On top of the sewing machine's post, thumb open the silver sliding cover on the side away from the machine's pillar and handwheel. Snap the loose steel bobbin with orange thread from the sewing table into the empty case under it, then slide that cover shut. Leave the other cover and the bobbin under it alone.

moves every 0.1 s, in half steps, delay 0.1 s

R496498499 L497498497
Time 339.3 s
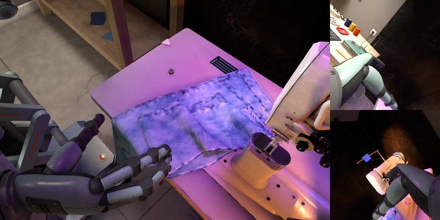C558 R486572284558522578581481445096t515488623i521606624m504606625r487607622e423647269 L431577450595525484486493401096t515512623i521394624m504394625r487393622e340631453

Rm500498500
Ri498500500m500481499r500489501 L499498497
Ri496500500m500456485r500458494
Ri495500500m502444462r502436467
Rm502457456r503448447
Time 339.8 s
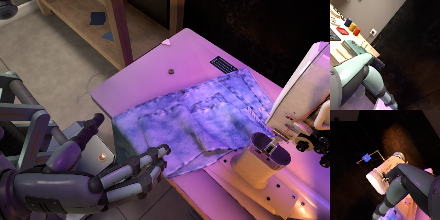C558 R486572285558522578581481445087t515488623i518605624m504574618r487579621e423647269 L431577449595525484486493401096t515512623i521394624m504394625r487393622e340631453

Ri498500500m502481468r502476456
Rm501495486r501496478
Rm500499493r500499493
Rm500500495r500500495
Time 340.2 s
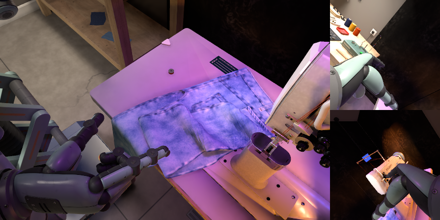C558 R485572285558522578581481445072t515488623i516605624m506543579r490540571e423647269 L431577449595525484486493401096t515512623i521394624m504394625r487393622e340631453

R501500496500498500500
R506500494498496499500
R517500493495490496500
R527498490493484496500
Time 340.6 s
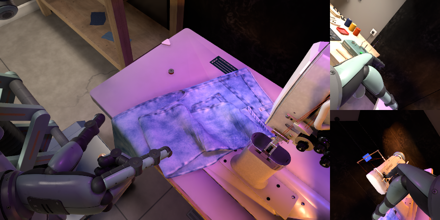C558 R487572284556523579582480447072t515488623i516605624m506544574r490540567e424647269 L431577450595525484486493401096t515512623i521394624m504394625r487393622e340631453

R540498488491480495500
R551498488487474494500
R561498487484468492500
R573498485480462491500
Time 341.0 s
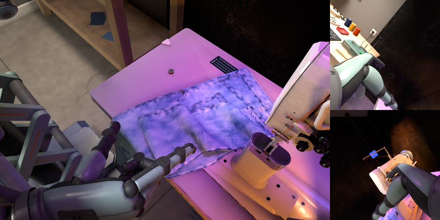C558 R496572283543527586589472464072t515488623i516605624m506544574r490540567e429642264 L431577450595525484486493401096t515512623i521394624m504394625r487393622e340631453

R575502490478462490500
R571506497477464488500
R557512511473468486500
R547518524469476485500
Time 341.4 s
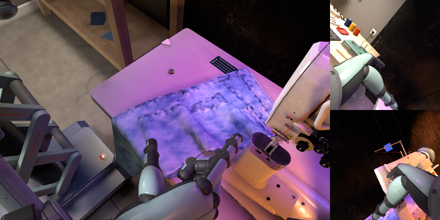C558 R509573282523538590593463492072t515488623i516605624m506544574r490540567e436633259 L431577449595525484486493401096t515512623i521394624m504394625r487393622e340631453

R531528540466484482500
R517538555465490479500
R501546570461494478500
R491552582458500475500
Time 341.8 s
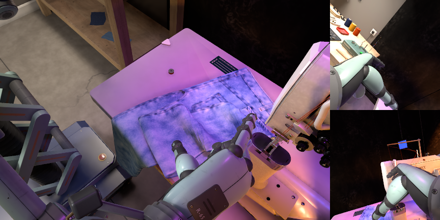C558 R516580290516556581587453515072t515488623i516605624m506544574r490540567e439629258 L431577449595525484486493401096t515512623i521394624m504394625r487393622e340631453

R487556587458504473500
R489556587458504475500
R499556582457502479500
R511554573455500483500
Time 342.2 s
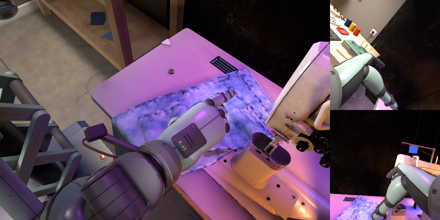C558 R515593307529575560578445531072t515488623i516605624m506544574r490540567e434635260 L431577450595525485486493401096t515512623i521394624m504394625r487393622e340631453

R524552565454500486500
R537550557455498491500
R549546548454496493500
R557542538453496496500
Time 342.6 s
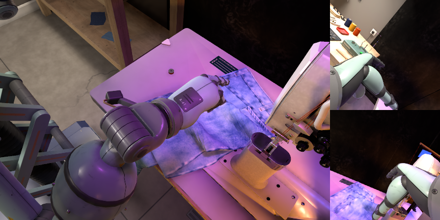C558 R522606322537588529572453551072t515488623i516605624m506544574r490540567e439628257 L431577450595525485486493401096t515512623i521394624m504394625r487393622e340631453

R559538531453494496500
R555532525455490495500
R545528517456486491500e560424510
R536522512459482490500e552436516
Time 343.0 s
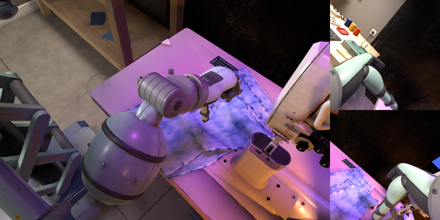C558 R534615328539592500567472569072t515488623i516605624m506544574r490540567e451612255 L431577450595525485486493401096t515512623i521394624m504394625r487393622e340631453

R527516507460478486500
R518512502463476483500
R511510499464472481500
R506510500466470482500
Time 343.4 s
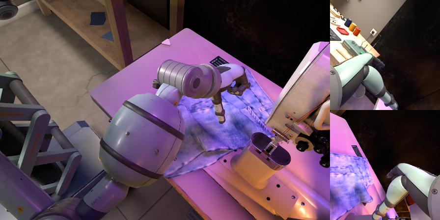C558 R540618330548586483554486583072t515488623i516605624m506544574r490540567e455604255 L431577450595525485486493401096t515512623i521394624m504394625r487393622e340631453

R504508499468468483500
R503508497468470483500
R502506494470472483500
R502506494473476486500
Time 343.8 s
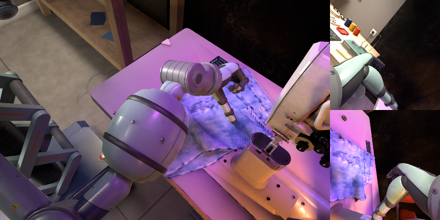C558 R543620331565572475530506595072t515488623i516605624m506544574r490540567e457596254 L431577450595525484486493401096t515512623i521394624m504394625r487393622e340631453

R502506494479480488500
R500504494482484490500
R499504491487488494500
R497502490493492496500
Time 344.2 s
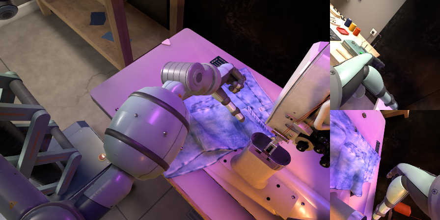C558 R545621332574562475517519597072t515488623i516605624m506544574r490540567e458593254 L431577450595525484486493401096t515512623i521394624m504394625r487393622e340631453

R497500490497496497500
R495500490
hold
hold
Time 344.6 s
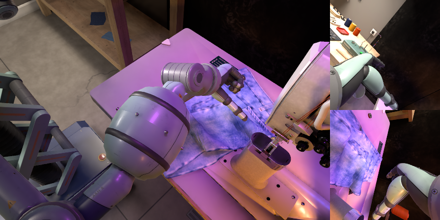C558 R545621332576560476514521597072t515488623i516605624m506544574r490540567e458592253 L431577449595525484486493401096t515512623i521394624m504394625r487393622e340631453

R495500490500502500500
hold
R497500490
R501504485
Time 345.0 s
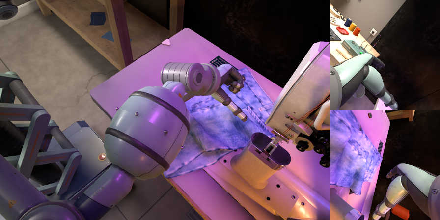C558 R545621332576560475515521597072t515488623i516605624m506544574r490540567e458593254 L431577450595525484486493401096t515512623i521394624m504394625r487393622e340631453

R508508477
R520516467500500500500
R531524460500498500500
R534528457
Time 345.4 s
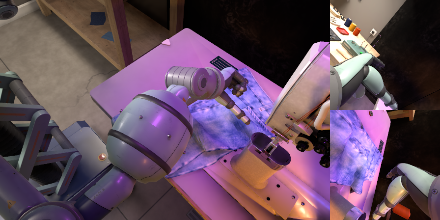C558 R549623329576560475514521597072t515488623i516605624m506544574r490540567e457592253 L431577450595525484486493401096t515512623i521394624m504394625r487393622e340631453

R533530460
R524530468
R514528477501500498500
R503526484
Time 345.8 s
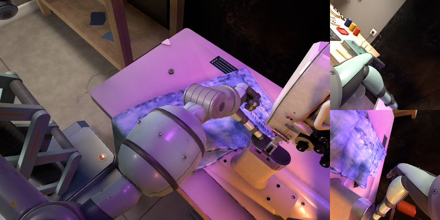C558 R556629323576561476513521597072t515488623i516605624m506544574r490540567e457595254 L431577449595525484486493401096t515512623i521394624m504394625r487393622e340631453

R497528490
R494528492500500500500
R494530492t506502501
R496526492t510504503
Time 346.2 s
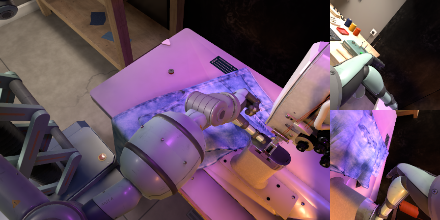C558 R556633323577559476513522597076t507484621i516605624m506544574r490540567e457597254 L430577450596525484486493401096t515512623i521394624m504394625r487393622e340631453

R493524496t514506504
R490520499t517508505
R484518505t521510505
R479516512t524512506
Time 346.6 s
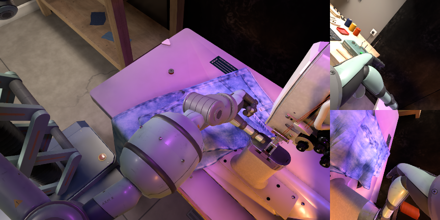C558 R556635324577559475513523596078t502481619i516605624m506544574r490540567e457598255 L430577450595525484486493401096t515512623i521394624m504394625r487393622e340631453

R475514517t526514507
R475516517t527515507
R476518515t529516506
R480518510t529517506
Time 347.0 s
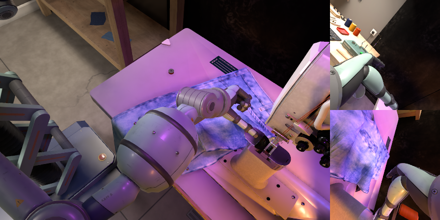C558 R552634328578558475513524596077t506482620i516605624m506544574r490540567e457599255 L430577450596525484486493401096t515512623i521394624m504394625r487393622e340631453

R485520507t530518506
R488522504t531519505
Rt531520505
Rt531522505 L501498498
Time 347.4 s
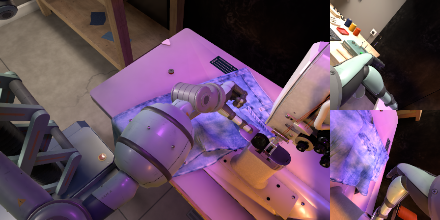C558 R550634330578558475513524596077t508483620i516605624m506544574r490540567e457600256 L430577449596525484486493401096t515512623i521394624m504394625r487393622e340631453

R489524501t532523504
Rt532523504
Rt532524504
Rt518515505i499498501
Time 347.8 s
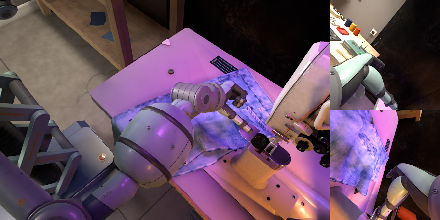C558 R550633330578558475512525596076t510484621i516605624m506544574r490540567e457599256 L430577449596525484486493401096t515512623i521394624m504394625r487393622e340631453

R489522501t508512504i499495501
R489516501t507514504i500492502
R492502499t508517504i500491500
R492490499i500493499
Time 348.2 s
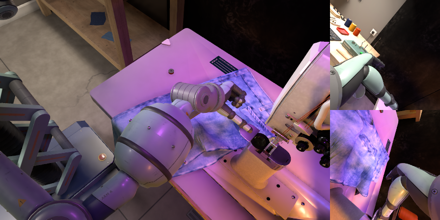C558 R550634330577559476512524596071t505484620i515596627m506544574r490540567e457599255 L430577449595525484486493401096t515512623i521394624m504394625r487393622e340631453

R487478506t510515503
R480472514506500500500t509512501i500495499
R472472526506498500500t506512501i500493500
R464478538506496500500t502512500i500490500
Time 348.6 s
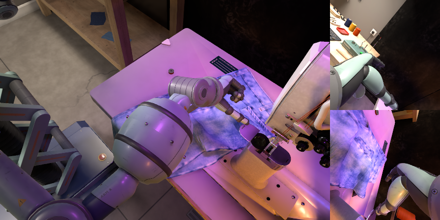C558 R547629334577560477512521597049t514502624i515589625m506544574r490540567e458599256 L431577450595525484486493401096t515512623i521394624m504394625r487393622e340631453

R453490556507492498500t500512500i500489500
R445504568509488499500t500511500i500489500
R443514574510486497500t500510500i500495500
R444524578510486497500t500507500i500495500
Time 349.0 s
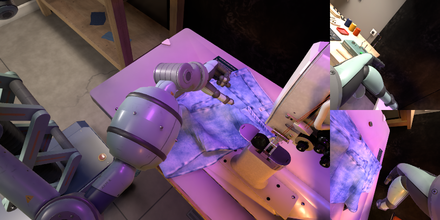C558 R539628345578561484507517598031t515515624i515577625m506544574r490540567e459603259 L430577450595525484486493401096t515512623i521394624m504394625r487393622e340631453

R442526582510484497500t500502500i500496500
R440528583509484499500t500502500
R440528581511484499500t501508499i501491499m500500499r500500498
R443530580511484498500t500501500i500499500m501500500r500500499
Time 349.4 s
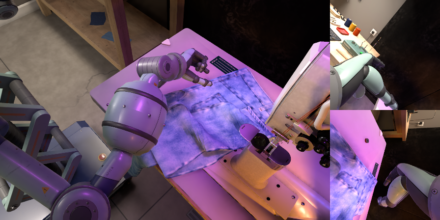C558 R526634366580560498495510599022t515521624i515572625m506544574r490540566e458617269 L431577450595525485486493401096t515512623i521394624m504394625r487393622e340631453

R445528580510484497500t500503500i500496500m501500500
R446530579509486499500t499497501i499504501m500500501r500500501
R449536574507486498500
R454546567507488498500t500498500
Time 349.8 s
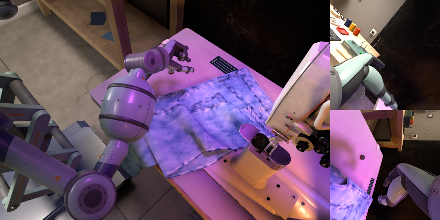C558 R515640384580559511484503599018t515523624i515570626m507543574r490540566e456627279 L431577450595525485486493401096t515512623i521394624m504394625r487393622e340631453

R461554558504492499500
R468560550504496499500
R475564542503498499500e472546556
R478564535e474540552
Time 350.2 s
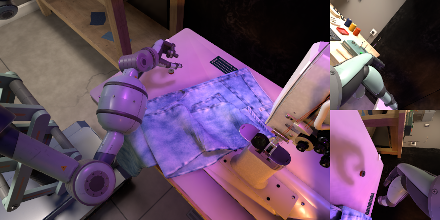C558 R507652397580557517479500598020t515522624i515572626m506543575r490540566e451637288 L431577450595525484486493401096t515512623i521394624m504394625r487393622e340631453

R482554528500498500500e481530544
R487544521
R492530512
R494518506
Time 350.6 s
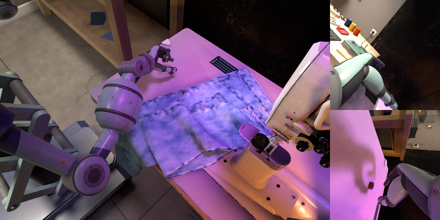C558 R504663403580557518478500598021t515522624i515572626m506543575r490540566e446642293 L431577450595525484486493401096t515512623i521394624m504394625r487393622e340631453

hold
hold
R499498497
hold
hold
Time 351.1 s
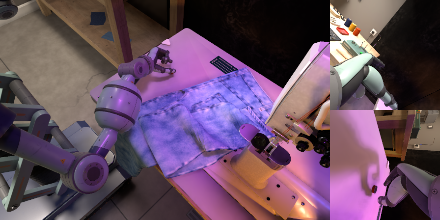C558 R504665403580557518478500598021t515522624i515572626m506543575r490540566e446643293 L431577450595525484486493401096t515512623i521394624m504394625r487393622e340631453

hold
R497496497
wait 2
R497500497
R496502494
R494506494
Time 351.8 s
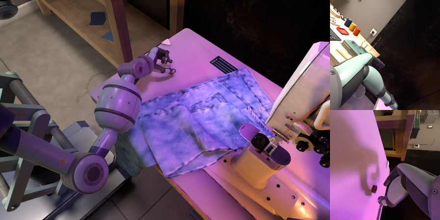C558 R504665403580557518478500598021t515522624i515572626m506543575r490540566e446643293 L431577450595525484486493401096t515512623i521394624m504394625r487393622e340631453

R494514494
R492518493
R494518494
R497516497
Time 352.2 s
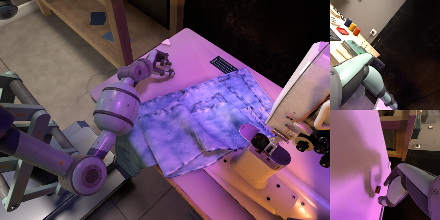C558 R503668402580557518478500598021t515522624i515572626m506543575r490540566e444644292 L431577450595525484486493401096t515512623i521394624m504394625r487393622e340631453

R499512497
R498508499
hold
hold
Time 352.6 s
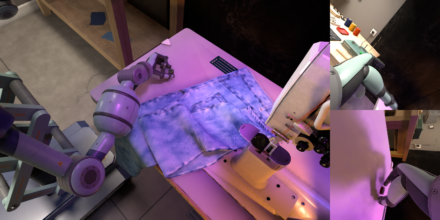C558 R503671402580557518478500598021t515522624i515572626m506543575r490540566e443644292 L431577450595525484486493401096t515512623i521394624m504394625r487393622e340631453

Ri500500499
hold
Rt500502500i500496499
Rt500506500i500493500
Rt500509500i500490500
Rt500502500i500498500
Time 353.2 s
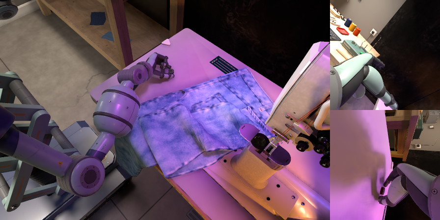C558 R503671402580557518478500598013t515527624i515565625m506543574r490540566e443644292 L431577450595525484486493401096t515512623i521394624m504394625r487393622e340631453

Rt501506499i501496499m500500499r500500499
Rt501506499i501495499m500500497r500500497
Rt501505499i501496499
R497496497m500500497r500500497
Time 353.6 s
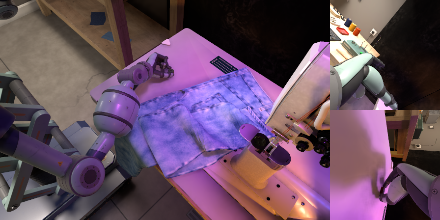C558 R503670402580557518478500598009t515530624i516563625m506544572r490540564e443644292 L431577450595525484486493401096t515512623i521394624m504394625r487393622e340631453

R497492497t500504499i500496499m500500497r500500497
R499482496m500500497
R500472494m500500497r500501498
R505456487
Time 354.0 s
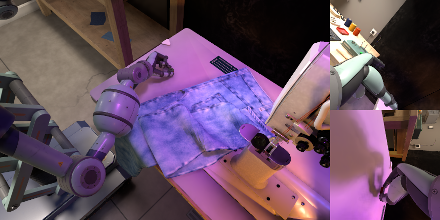C558 R503667401580557518478500598009t515530624i515563625m506544569r490541561e444643291 L431577450595525484486493401096t515512623i521394624m504394625r487393622e340631453

R507442479
R513426468500502500500
R516420461
R522418448500506500500
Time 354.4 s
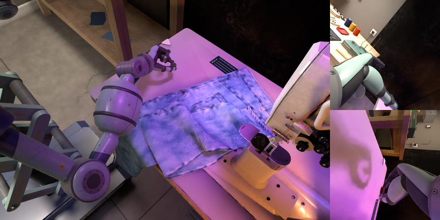C558 R506653396580557517479500598009t515530624i515563625m507544568r490541560e450637286 L431577450595525484486493401096t515512623i521394624m504394625r487393622e340631453

R527424440500512500500
R532432431500520500500
R535444423500526500500e506484483
R538454414500532500500e499492485
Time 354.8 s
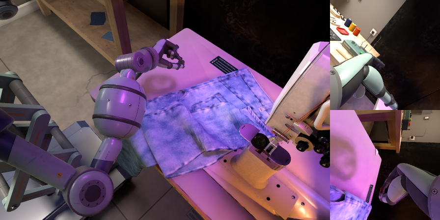C558 R512639381582557507491500600009t515530624i515563625m507544568r490541560e453630277 L431577450595525484486493401096t515512623i521394624m504394625r487393622e340631453

R542462409500538500500t500505499m500500499r500500499
R543466407500540500500t500506499i501494499m500500498
R543466407500540500500t500507498i501493498r500501498
R545466406501540498500t501508498i501492498m500500497r500501498
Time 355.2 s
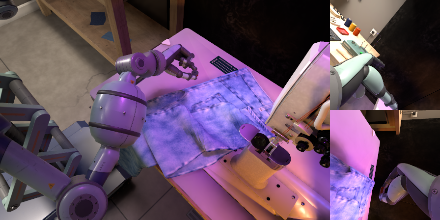C558 R522632362580558484519500598008t515530624i516563625m507544566r490542559e452627271 L431577450595525484486493401096t515512623i521394624m504394625r487393622e340631453

R545468406500538500500t501509498i501491498r500501498
R545466406500538500500t501510497i501490497m500501498r500501498
R545466406500538500500t501508498i501492498m500501498r500501498
R544470409500538500500t501509498i502491497
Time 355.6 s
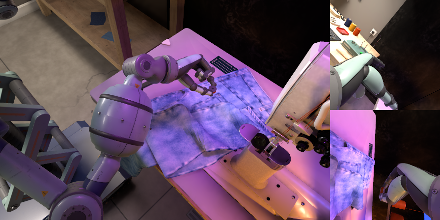C558 R531625342573558463545500589008t515531624i515562625m507545564r490543557e452623267 L431577450595525484486493401096t515512623i521394624m504394625r487393622e340631453

R547476412500536500500t501508498i502492497
R549482419500532500500t501509498i502491497
R550488422498526499500t500506499i500495499
R549496430501522498500t501504499i500497499m500500501r500499501
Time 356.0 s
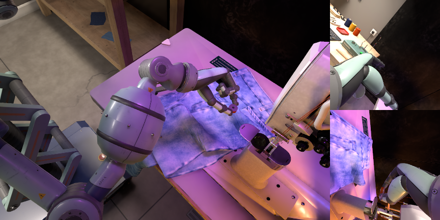C558 R542621324562558447564501577009t515530624i516562625m507545563r490543556e454620265 L431577450595525484486493401096t515512623i521394624m504394625r487393622e340631453

R547502438501518498500m500500503r500499502
R540506450500514500500
R533504460500512500500r500499502
R520502471500508500500
